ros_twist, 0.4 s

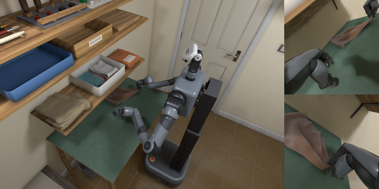R 549 -242 69, 6 -2 -100, 95 -31 6, 1, tips 16 32 123, 24 49 124, 6 49 125, -13 48 121. L 483 212 135, 5 -3 -100, -93 37 -5, 45, tips 17 -16 123, 26 -78 124, 6 -78 124, -15 -78 121. Base. Camera -58 998 1365, 29 -64 -71, -88 -47 7

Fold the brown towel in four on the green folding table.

right_twist: {linear: {x: -0.049, y: -0.087, z: 0.001}, angular: {x: 0.00, y: 0.00, z: -0.08}}
right_gripper: {position: 0.000}
right_thumb: {thumb_x: 0.000, thumb_y: 0.000, thumb_z: 0.000}
right_index: {index_x: 0.000, index_y: 0.000, index_z: 0.000}
right_middle: {middle_x: 0.000, middle_y: 0.000, middle_z: 0.000}
right_ring: {ring_x: 0.000, ring_y: 0.000, ring_z: 0.000}
left_twist: {linear: {x: 0.000, y: 0.000, z: 0.000}, angular: {x: 0.00, y: 0.00, z: 0.00}}
left_gripper: {position: 0.045}
left_thumb: {thumb_x: 0.000, thumb_y: 0.000, thumb_z: 0.000}
left_index: {index_x: 0.000, index_y: 0.000, index_z: 0.000}
left_middle: {middle_x: 0.000, middle_y: 0.000, middle_z: 0.000}
left_ring: {ring_x: 0.000, ring_y: 0.000, ring_z: 0.000}
cmd_vel: {linear: {x: 0.000, y: 0.000}, angular: {z: 0.000}}
